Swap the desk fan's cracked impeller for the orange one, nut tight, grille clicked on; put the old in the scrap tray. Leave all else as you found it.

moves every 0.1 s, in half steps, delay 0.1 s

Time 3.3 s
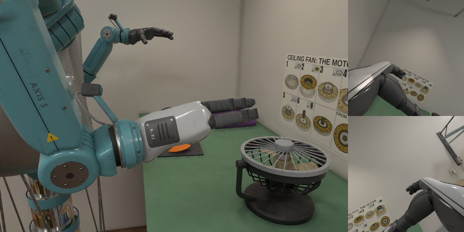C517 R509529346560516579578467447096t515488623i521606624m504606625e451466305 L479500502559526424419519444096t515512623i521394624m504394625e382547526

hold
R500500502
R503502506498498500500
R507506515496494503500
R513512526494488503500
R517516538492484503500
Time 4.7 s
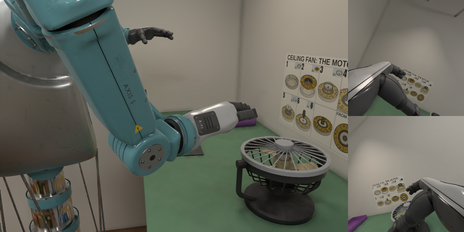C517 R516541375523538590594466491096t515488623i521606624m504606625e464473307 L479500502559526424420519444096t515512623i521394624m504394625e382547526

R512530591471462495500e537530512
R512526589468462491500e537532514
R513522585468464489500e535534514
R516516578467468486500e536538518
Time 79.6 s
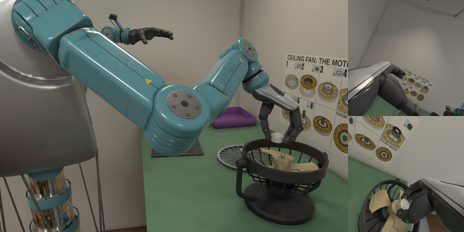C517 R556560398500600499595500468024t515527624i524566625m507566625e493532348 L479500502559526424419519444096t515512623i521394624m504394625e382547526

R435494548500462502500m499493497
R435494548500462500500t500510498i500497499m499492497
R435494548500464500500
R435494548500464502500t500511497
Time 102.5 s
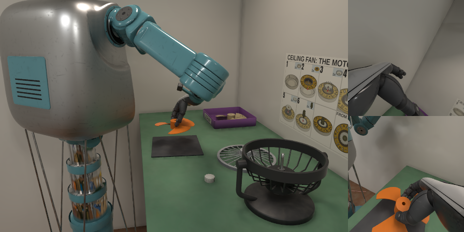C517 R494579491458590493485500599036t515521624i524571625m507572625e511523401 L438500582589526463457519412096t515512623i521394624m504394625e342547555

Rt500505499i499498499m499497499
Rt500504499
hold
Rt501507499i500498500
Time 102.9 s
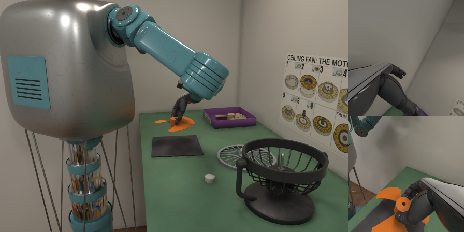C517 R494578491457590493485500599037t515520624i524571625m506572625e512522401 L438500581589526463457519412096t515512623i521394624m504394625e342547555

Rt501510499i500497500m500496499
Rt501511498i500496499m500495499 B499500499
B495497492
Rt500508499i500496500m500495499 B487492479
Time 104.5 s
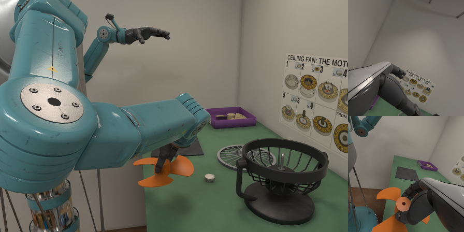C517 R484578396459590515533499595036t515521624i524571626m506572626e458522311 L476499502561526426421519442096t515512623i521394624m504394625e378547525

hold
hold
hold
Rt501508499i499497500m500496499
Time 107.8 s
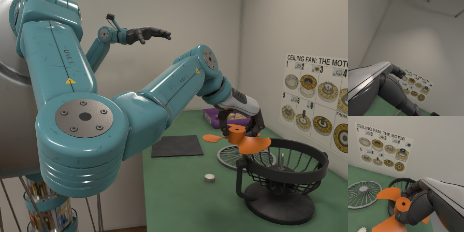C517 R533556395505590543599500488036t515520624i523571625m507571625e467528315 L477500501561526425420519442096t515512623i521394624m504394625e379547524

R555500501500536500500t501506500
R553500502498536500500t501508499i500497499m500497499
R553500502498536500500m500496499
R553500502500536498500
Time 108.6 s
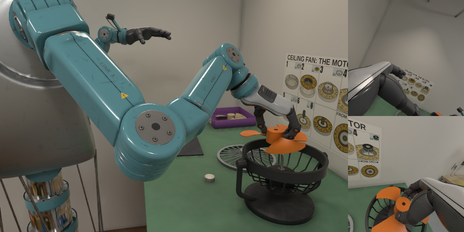C517 R557556395525591534579501439036t515520624i524571625m507572626e483537336 L477500501561526425420519442096t515512623i521394624m504394625e380547524

R520524501500514498500t500505499i499498499
R510526500500508500500t500504499e501504508
Re500500502
Rt501507499
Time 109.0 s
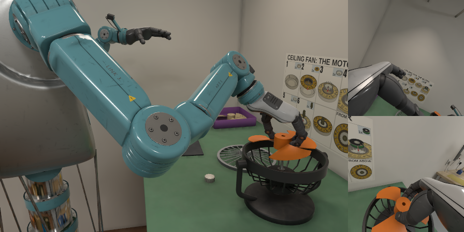C517 R561561395529591531573500432036t515520624i523571625m507572625e485539342 L477500501561526425420519442096t515512623i521394624m504394625e379547524

Rt501510499i500496500m500496499
Rt501511499m500495499
R500500500
Rt500508499m500496499
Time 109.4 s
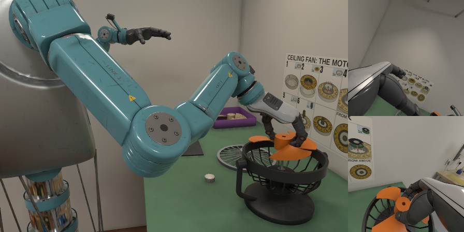C517 R561561395529591531573500432036t515521625i524571625m507572626e485539342 L477500501561526425420519442096t515512623i521394624m504394625e379547524

Rt500505499i499497499
Rt500504499m500497499
Ri500498499
Ri500498500
R500500498t500506499
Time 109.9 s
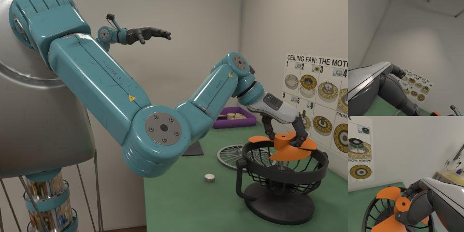C517 R561561395529591531573500432036t515520625i523571625m507571625e485539342 L477500501561526425420519443096t515512623i521394624m504394625e379547524

R499502492t501507499
R498504490
R499506494t500506499
R500506498t500505499
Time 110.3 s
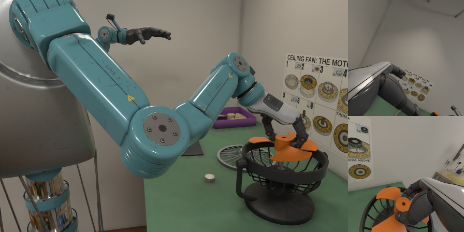C517 R561561394529591531573500432036t515520624i524571625m507572625e484539341 L477500501561526425420519443096t515512623i521394624m504394625e379547524

R500506500
R500508500
R500510500
R500512500
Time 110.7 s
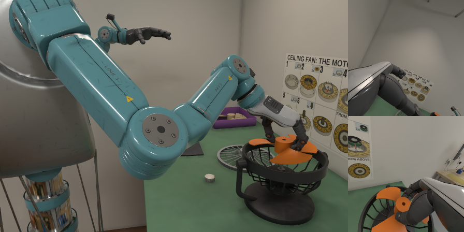C517 R561563394529591531573500432036t515520624i524571625m507572625e484539341 L477500501561526425420519442096t515512623i521394624m504394625e379547524

R500516500t501507499
R500522500
R500530500498500502500
R500536500
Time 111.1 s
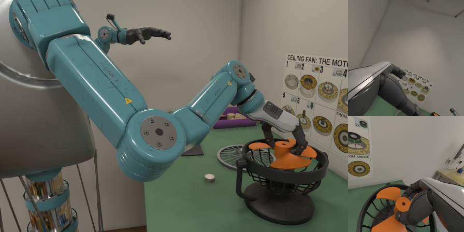C517 R561566394529591531573500432036t515520624i524571625m507572625e483540341 L477500501561526425420519442096t515512623i521394624m504394625e379547524

R500534502
R500528500
R500520500
R500512500
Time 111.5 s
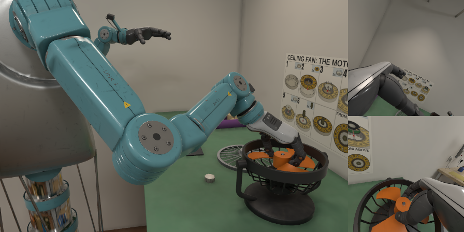C517 R561573394528591530573500432036t515520624i524571626m507572625e481542342 L477500501561526425420519442096t515512623i521394624m504394625e379547524

hold
Rt500505499
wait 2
Rt500507499i500497499
hold
R500500500500500502500m500496499
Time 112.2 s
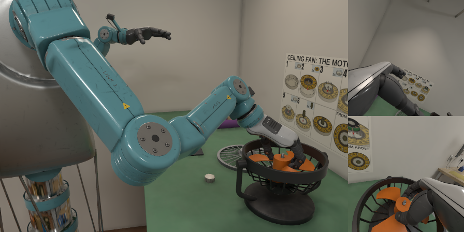C517 R561575394528591530573500432036t515520624i524571625m507572625e481543342 L477500501561526425420519442096t515512623i521394624m504394625e379547524

Rt500508499i499496499
Rt500509499
Rt500505500i500498500m500498500
Rt500501500i501500500m500499500
Rt500499500i500501500m500501500
R500500500t500498500i500502500m500502500
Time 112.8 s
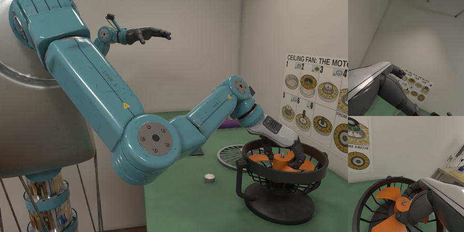C517 R561575394527591531573501432037t515520625i524572625m507572626e481543342 L477500501561526425420519443096t515512623i521394624m504394625e379547524

R495488497t500498500i500502500m500503500
R488464488t500497500i500503500m500503500e505484479
R479442485498496500500t500492500i500508500m500508500
R468430491496488501500i500509500m500508500
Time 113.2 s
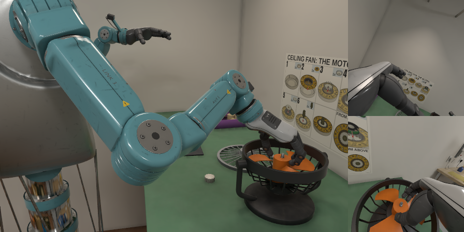C517 R559570392527591530573501432043t515517625i524575625m507576626e481541340 L477500501561526425420519443096t515512623i521394624m504394625e379547524

R460438504492478501500
R457458521488470502500
R457478535486466502500
R458490541486464502500
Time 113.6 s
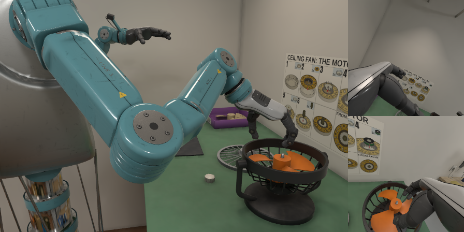C517 R550559395522593529584497445057t515511625i524583625m507583626e482536335 L477500501561526425420519443096t515512623i521394624m504394625e380547524

R460494543486462502500
R463496544486462502500e512488502
R463496544486464502500
R460498543486464502500
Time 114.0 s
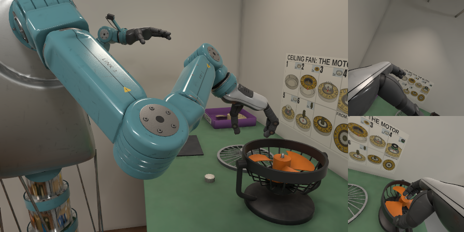C517 R542558404514596523595494470057t515511625i524583625m507583626e484534335 L477500501561526425420519442096t515512623i521394624m504394625e380547524

R460498543486462504500
R461496545486462504500
R461496545486464502500
R461496545488464502500
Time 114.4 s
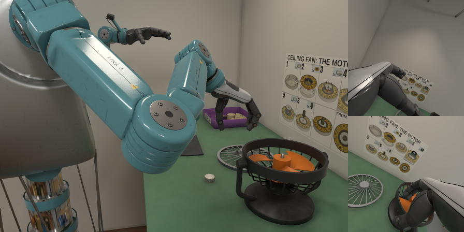C517 R533557413506599515600494498057t515511625i524583625m507583626e487534337 L477500501561526425420519442096t515512623i521394624m504394625e380547524

R460498543486464502500
R460500543486464502500
R460506543486464502500
R462522542488466504500
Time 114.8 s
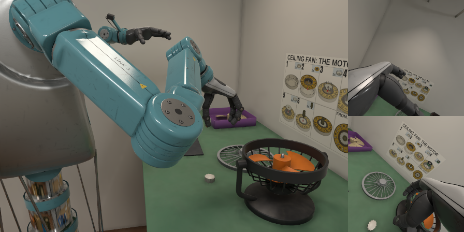C517 R525557422502600506597496524057t515511625i524583625m507583626e490535343 L477500501561526425420519442096t515512623i521394624m504394625e380547524

R469540535490472504500
R481558521494482501500
R491568508498492500500
R496572503e482514487
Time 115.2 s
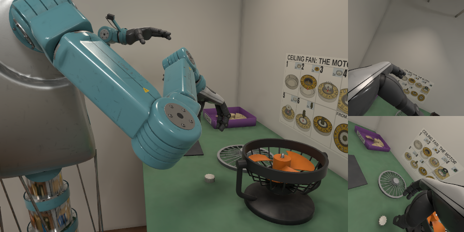C517 R519567427500600500591500541057t515511625i524583625m507583626e489537347 L477500501561526425420519442096t515512623i521394624m504394625e380547524

R500572500500500500500
R500572500
R500570500
R500570500
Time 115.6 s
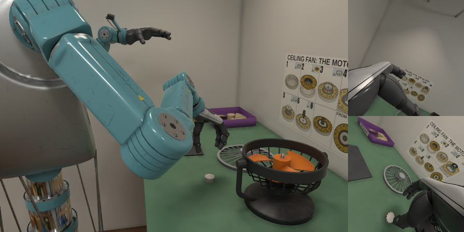C517 R519582428500600500591500541057t515511625i524583625m507583626e485541345 L477500501561526425420519442096t515512623i521394624m504394625e380547524

R498566500
R498558500
R500540498
R500520498
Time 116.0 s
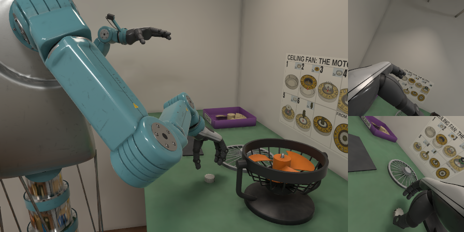C517 R519595428500600500591500541057t515511625i524583625m507583626e481545345 L477500501561526425420519442096t515512623i521394624m504394625e380547524

hold
hold
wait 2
R504516485t500507500i499495500m500494500
R504532473t500512500i499489500m500489500
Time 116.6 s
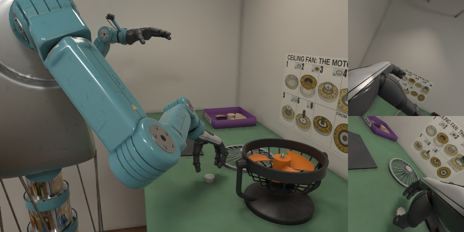C517 R519596427500600500591500541057t515511625i524583625m507583626e480545345 L477500501561526425420519442096t515512623i521394624m504394625e380547524

R502536477t500513500i500488500m500487500
R502530489t500511500i500488500m500488500
R500518498t500503500i500495500m500494500
R500506500t500504500i500495500m500496500
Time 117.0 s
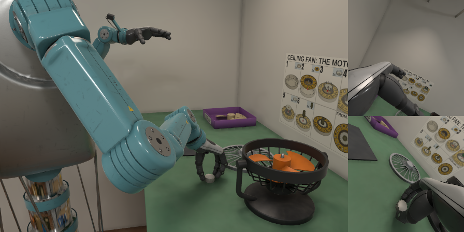C517 R519603423500600500591500541031t515524625i524570625m507569626e478545343 L477500501561526425420519443096t515512623i521394624m504394625e380547524

Rt501506498m500496498
Rt502516495i499493498m499492496
Rt502519494i499492497m499490496
Rt501516496m499492498
